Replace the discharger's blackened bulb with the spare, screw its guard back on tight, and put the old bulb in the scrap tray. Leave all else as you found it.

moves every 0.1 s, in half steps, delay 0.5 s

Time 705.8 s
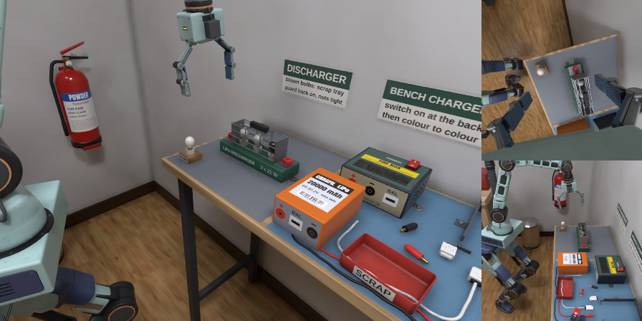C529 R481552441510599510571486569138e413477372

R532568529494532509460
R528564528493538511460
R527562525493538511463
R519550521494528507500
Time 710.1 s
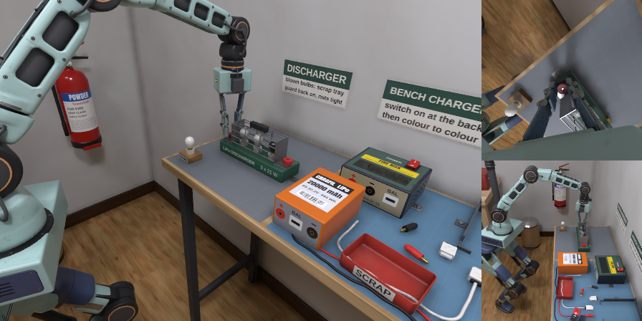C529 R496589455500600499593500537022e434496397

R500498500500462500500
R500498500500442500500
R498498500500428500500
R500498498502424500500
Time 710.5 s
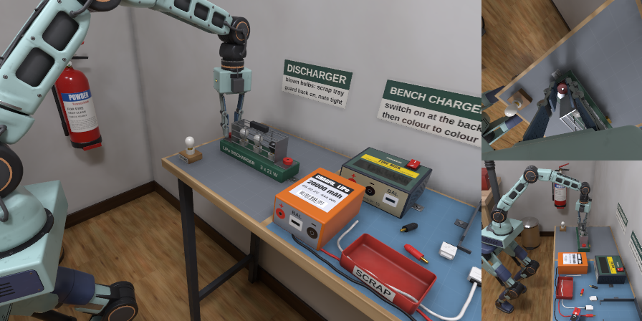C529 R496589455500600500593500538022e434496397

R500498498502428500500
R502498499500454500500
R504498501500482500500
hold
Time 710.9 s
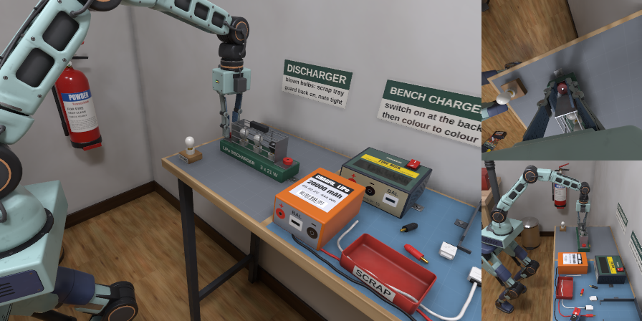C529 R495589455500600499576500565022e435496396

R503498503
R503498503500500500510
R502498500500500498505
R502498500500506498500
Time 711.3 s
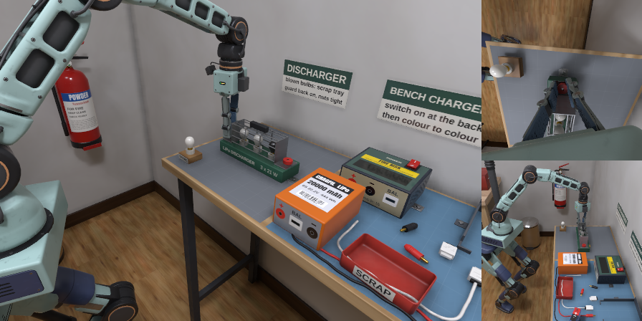C529 R495589454500600500543500590022e436495393

R500500500500540500500
R503500505500570500500
R501500511500552500500
R502500515500518500500
R517500498
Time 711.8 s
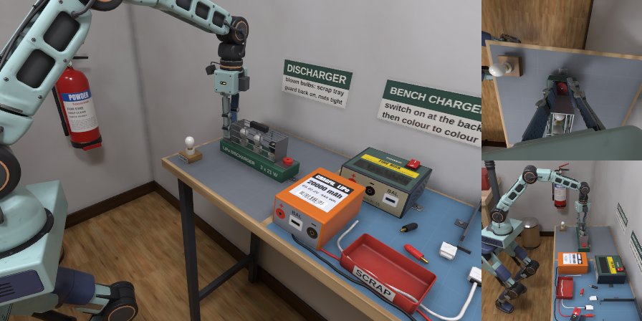C529 R495588454501600500543500590031e436495393

R532500477
R525500467
R501500480
R474500506
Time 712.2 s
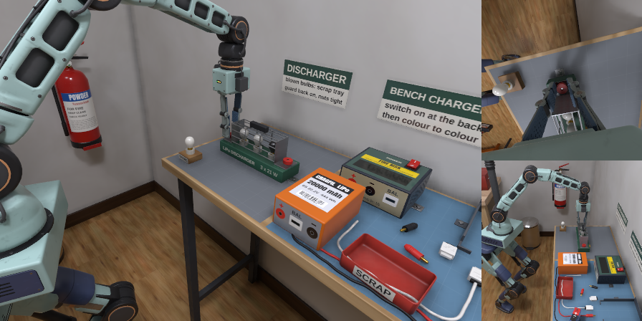C529 R496588455500600500570500572027e435496395

R466500529
R478500530
R501500519
R528500495
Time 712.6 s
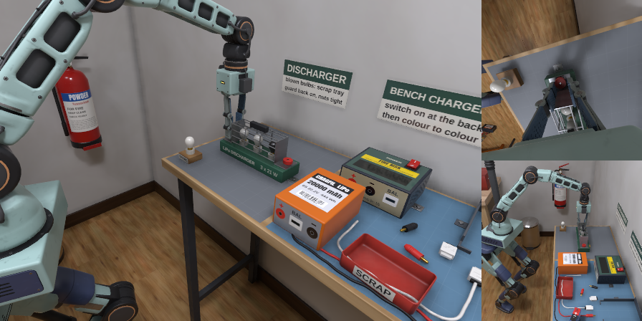C529 R499588452500600500572500569027e436496394

R536500472
R527500467
R499500479
R474500506
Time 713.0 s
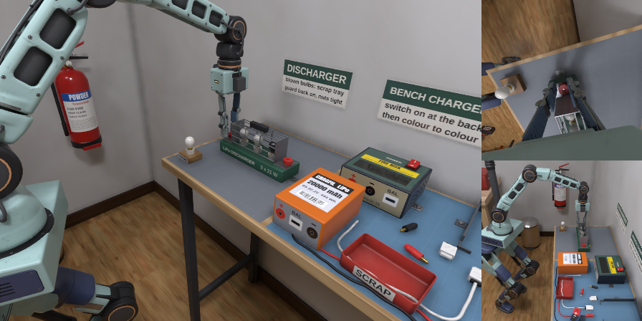C529 R494588455501600500572499569027e434495395

R464500528
R478500530
R501500519
R528500495
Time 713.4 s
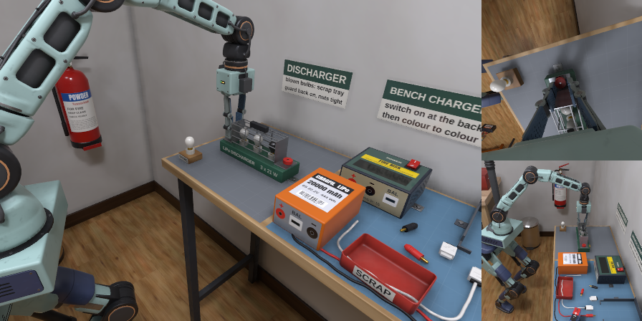C529 R498588452499600499572501569027e436496394

R537500474
R524500471
R499500479
R476498504
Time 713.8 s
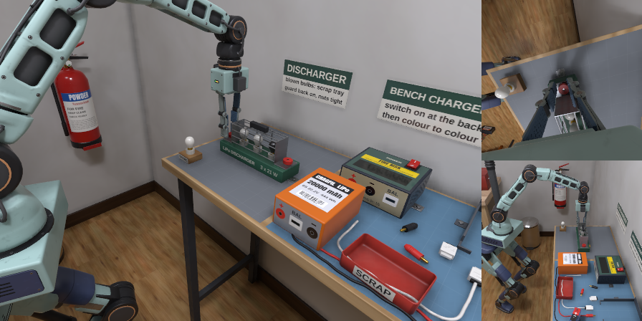C529 R494588455501600500572500569027e434495395

R465498526
R478498532
R501500521
R528500495
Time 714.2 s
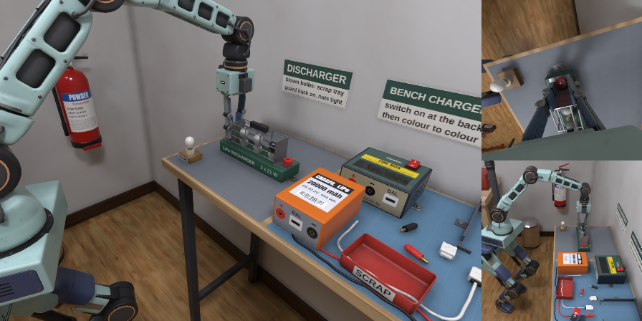C529 R499588452500600499572501569027e436496394

R536500472
R526500469
R499500479
R474500506
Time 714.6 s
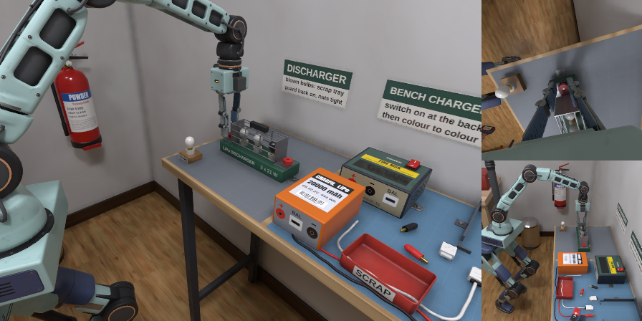C529 R494588455501600500572500570027e434495395

R464500528
R478500532
R501500519
R528500495
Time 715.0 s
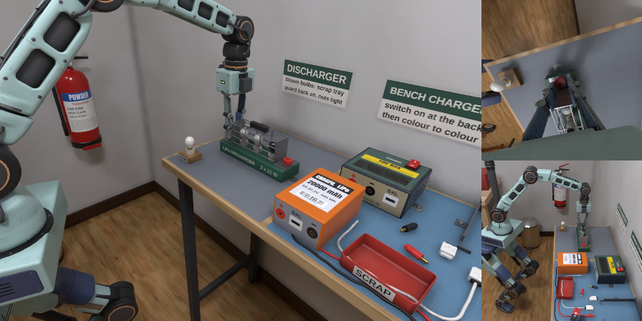C529 R498588452499600499572501570027e436496394

R538500472
R526500469
R501500480
R477500500
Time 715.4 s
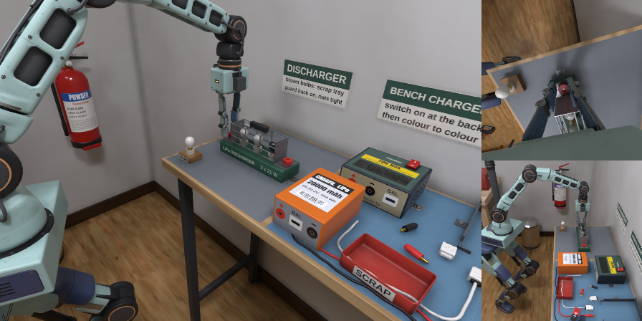C529 R494588455501600500572500570027e434495395

R473498518
R476500515
R484500504
R492500498
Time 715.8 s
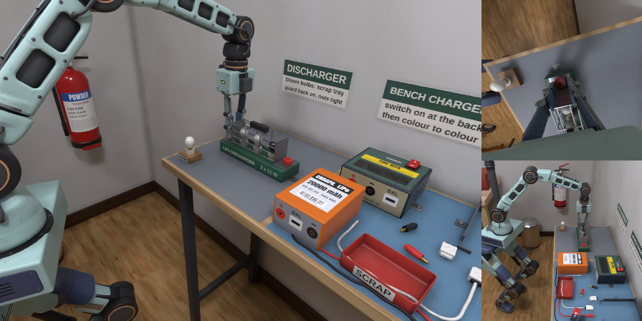C529 R499588452500600499572500569027e436496394

hold
R494500500
R497500512
R503500519
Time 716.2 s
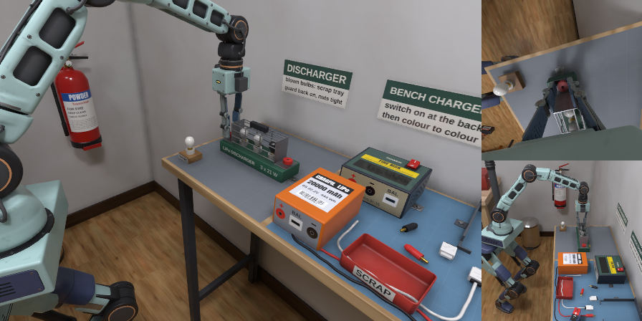C529 R495588454501600500572499569028e434494394

R520500501
R533500475
R524500469
R501500480
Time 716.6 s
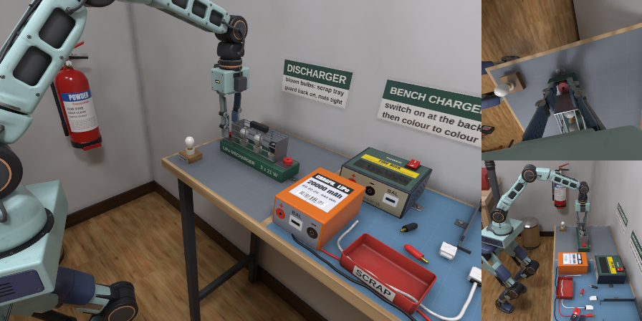C529 R495588454501600500572499570027e434494394

R474500506
R465498526
R478498530
R501500519
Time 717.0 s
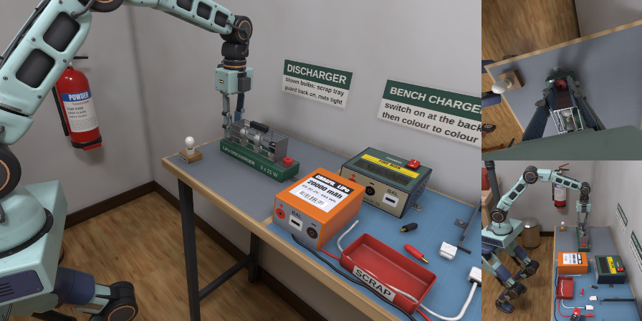C529 R498588452500600499572501570027e436496395

R528500495
R536500472
R526500469
R499500481
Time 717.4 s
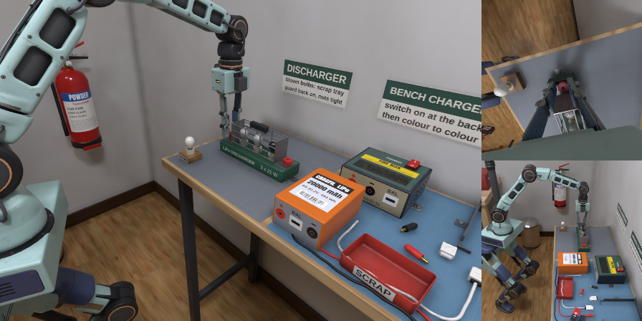C529 R496588454501600500572499569028e434494394

R476500504
R465500526
R478500532
R501500521
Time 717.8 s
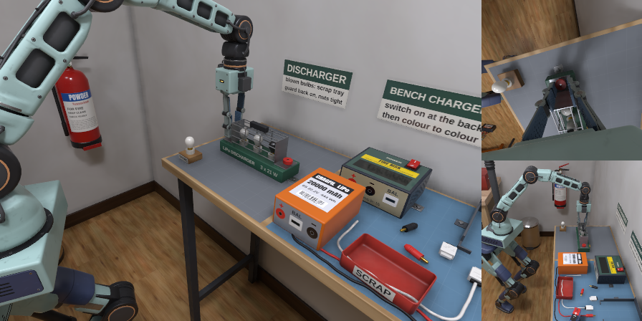C529 R498588452500600499572501570028e436496395

R526500494
R538500472
R527500467
R501500480
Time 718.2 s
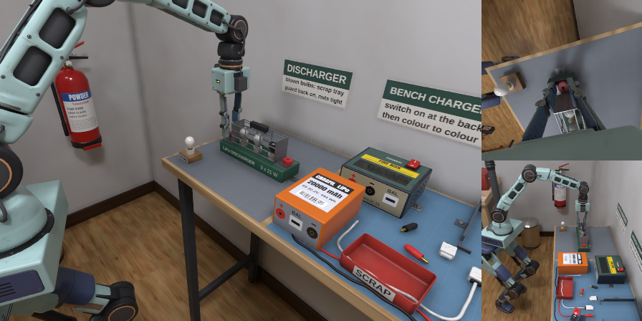C529 R496588454501600500572499569027e434494394

R474500506
R464498528
R476500531
R503500519
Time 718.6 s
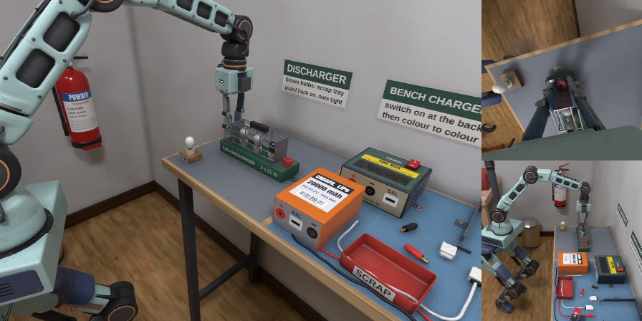C529 R497588453499600499572501570028e436496395

R528500495
R538500472
R525500467
R501500480
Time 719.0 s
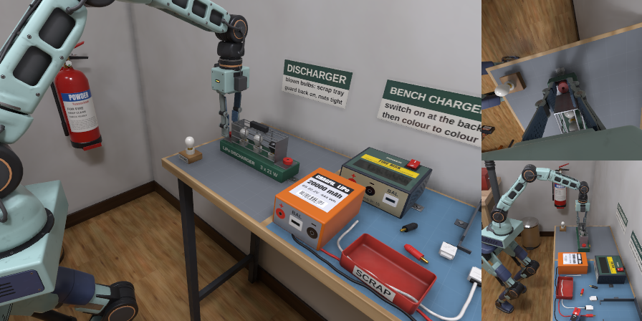C529 R495587455501600500572499569027e434494394

R474500506
R464498528
R476498531
R501500521
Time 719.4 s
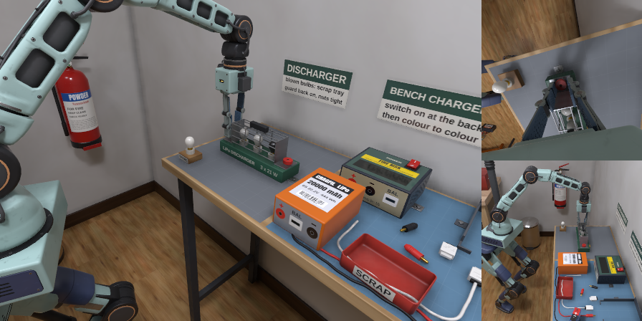C529 R498588452500600499572501570028e436496395

R526500494
R536502472
R525500467
R499500481
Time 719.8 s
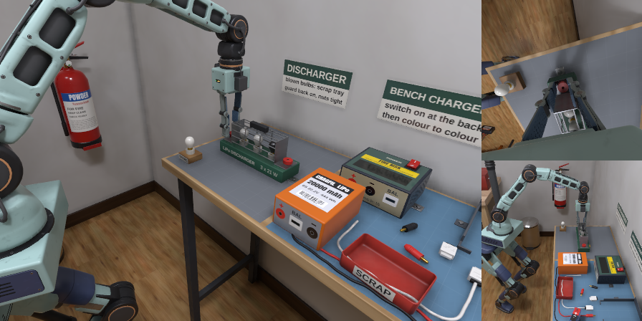C529 R495587455501600500572499569027e434494394

R476500506e490488491
R465500526
R478500530
R501500521
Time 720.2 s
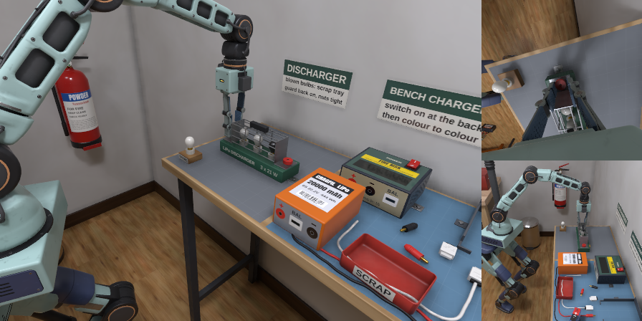C529 R498587452499600499572501570027e436496395

R526500496
R535500474
R524500469
R499500479
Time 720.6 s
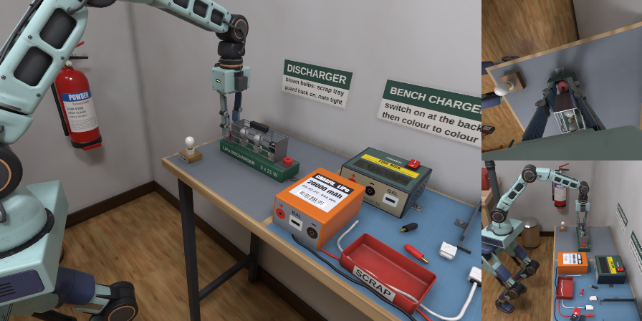C529 R495587455501600500572499570027e434494394

R480500499
R473500516500500500493
R479500519
R493500513
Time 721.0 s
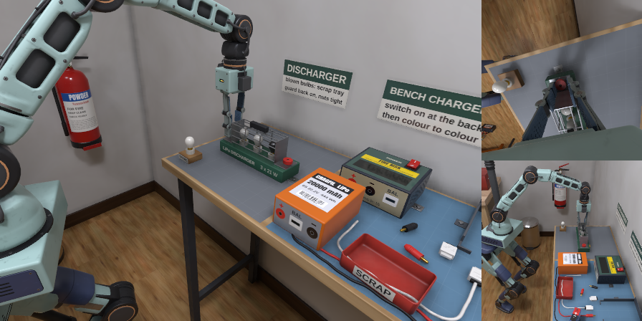C529 R498587452500600499572501570027e437496394

R497500505
hold
R497498503500500502497
R497496503
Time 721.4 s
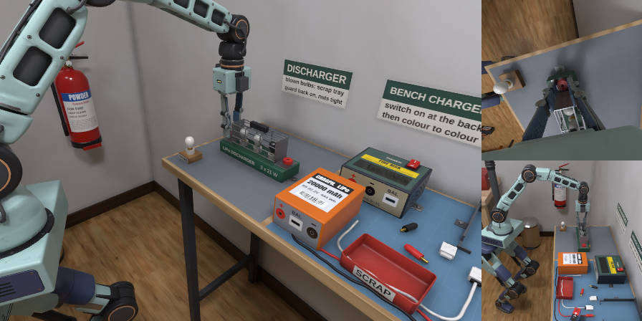C529 R496587454502600501572498569025e435494393

R497494503
R497492503
hold
hold
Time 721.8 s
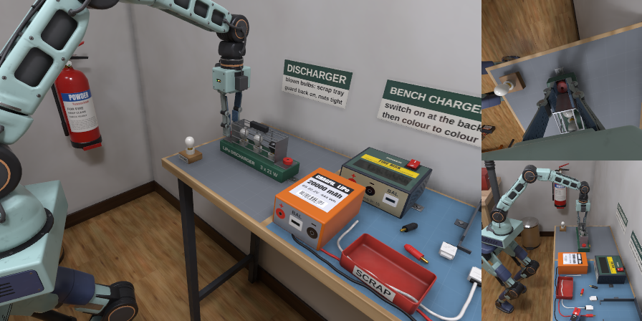C529 R496587454501600500572500569023e435495394

R497496503502500500504
R497500505
R497500512
R503502513
R518502494
R531500477
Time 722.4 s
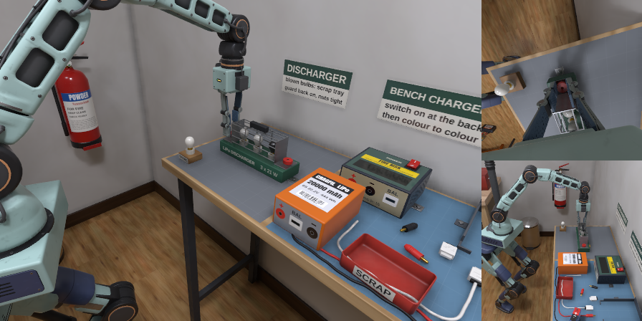C529 R496587454500600499572500569023e435495394

R524500469500500498500
R501500480
R474500506
R465500526
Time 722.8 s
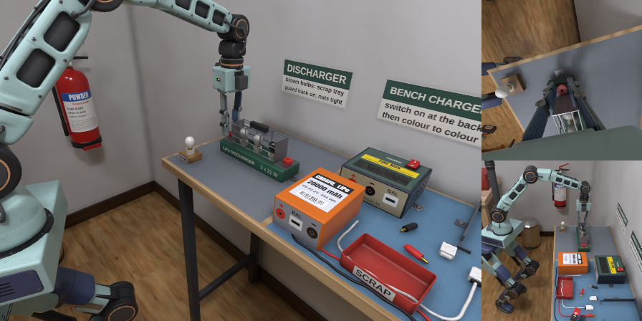C529 R495587456499600500572501569028e436496395

R481500528
R504500517
R529500493
R535502474
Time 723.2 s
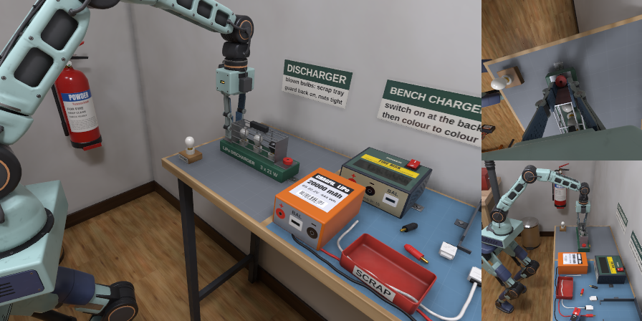C529 R498587451500600500572500569027e436495393

R522500470
R496500483
R479500501
R473500516500500500493
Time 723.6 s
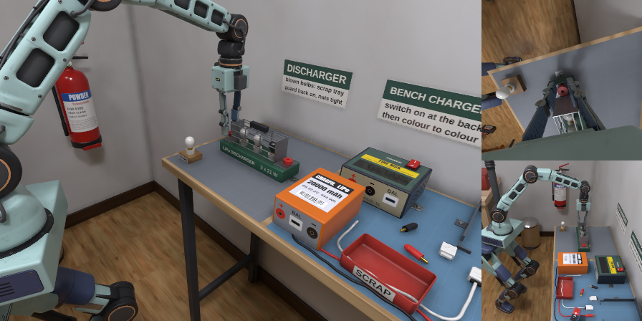C529 R495587456500600499572501570028e435496395

R484500517
R494500509
R499500506
hold
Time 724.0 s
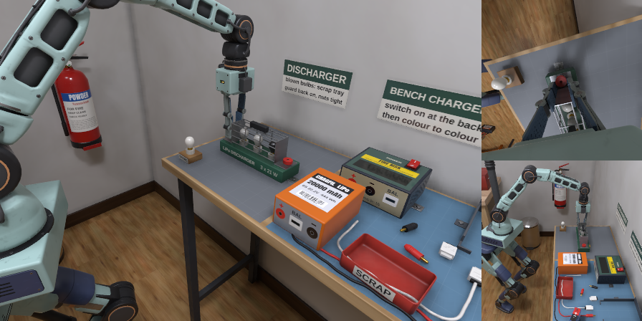C529 R498587451500600500572500569027e436495393

R497498503
R497496503
R497494503
R497494503
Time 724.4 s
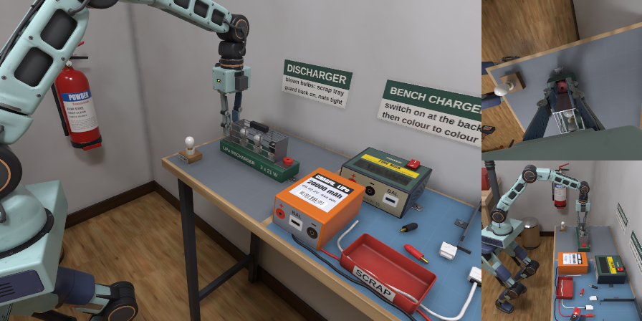C529 R496587454501600500572500569023e435495394

hold
hold
hold
R497484503
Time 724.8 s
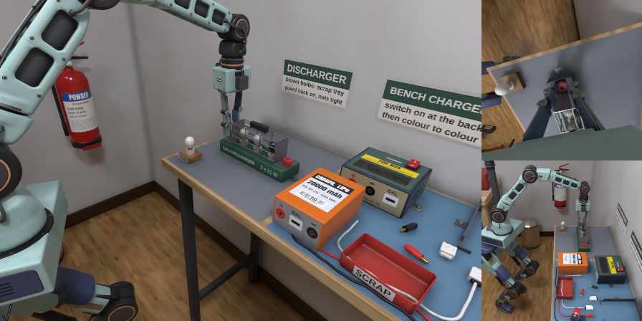C529 R496587454500600500572500569023e435495394

R493470502
R479468493
R466476479500498500500
R457486465500490500500
R458496452500478500500
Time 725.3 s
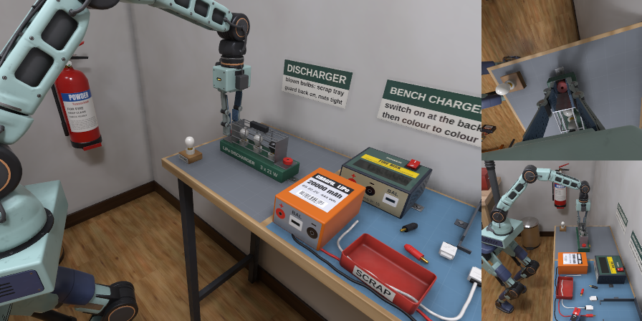C529 R496587454500600500572500569023e435495394

R476502447500462500500
R493506445500446502500
R501512447498440501500
R502516449498438500500
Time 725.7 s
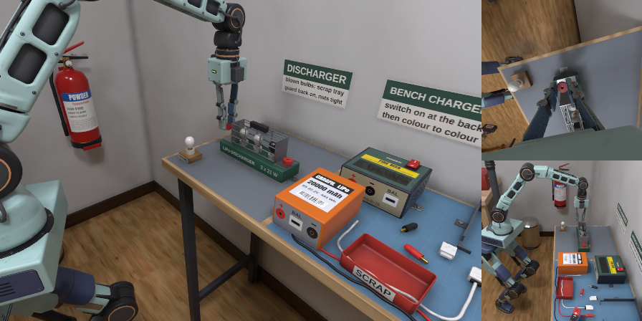C529 R492581452500600500572500570023e431491391

R502524457500438500500
R503534472500440502500
R501544486500440502500
R500550494500440502500
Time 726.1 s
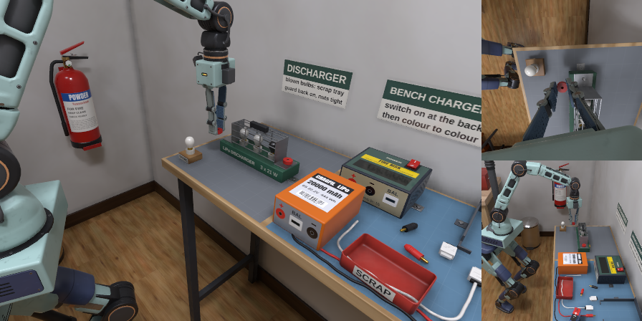C529 R486581441501600500550499587023e426484382

R500546498500452500500
R500536500500468500500
R500526500500484500500
R500522500
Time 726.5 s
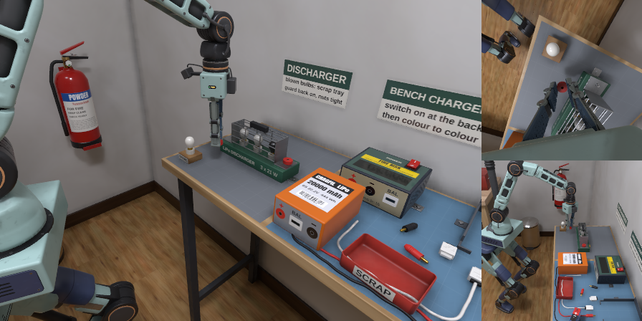C529 R487586432501600500505500600023e426483377

R500512500
hold
R500504500500500500500
hold
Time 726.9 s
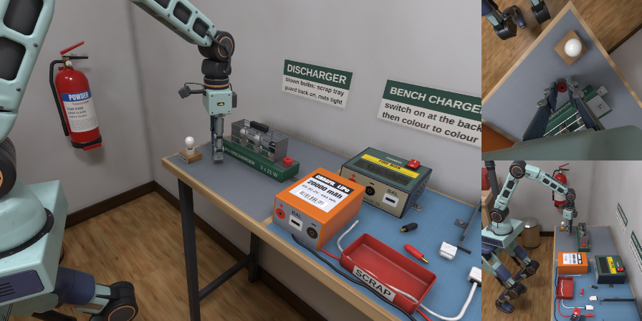C529 R487596431500600500470500595023e430485378

R500500500
hold
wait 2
R500500500500500500513
hold
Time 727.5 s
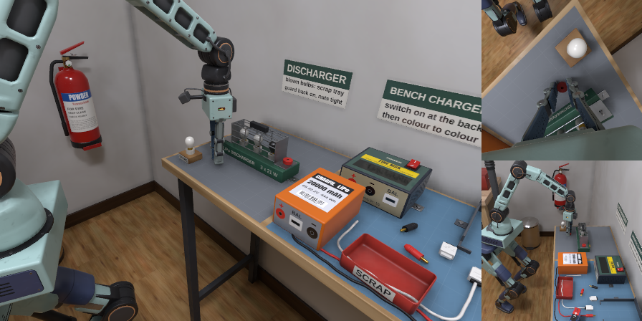C529 R487598431500600500467500594023e431485378

hold
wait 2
R500486500
R500468500
R500446500500484500500
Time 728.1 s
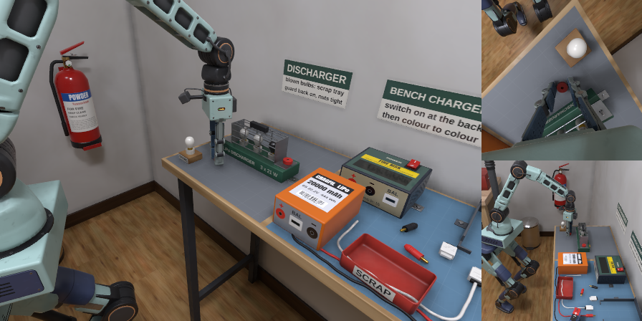C529 R487598431500600500467500594036e431485378

R500430498500462500500
R516434483500444500500
R533450467500434500500
R552472449500430502500
